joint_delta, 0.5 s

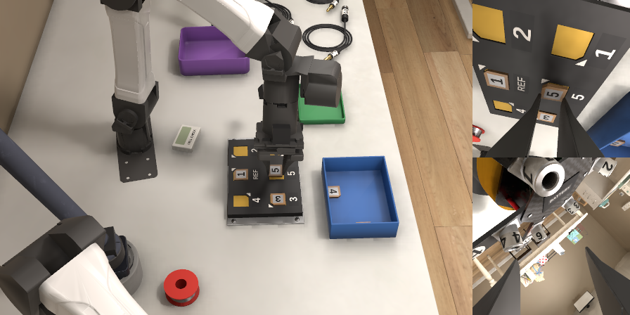R joints -53 -34 145 40 28 -23, 275 -350 123, 84 34 -42, -8 85 53, 75. L joints 27 6 118 52 67 -73, 304 147 32, -12 -37 -92, 98 -19 -6, 24. Camera 131 -604 877, 9 68 -73, 98 -18 -4

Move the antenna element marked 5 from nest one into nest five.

L499515489503500504495
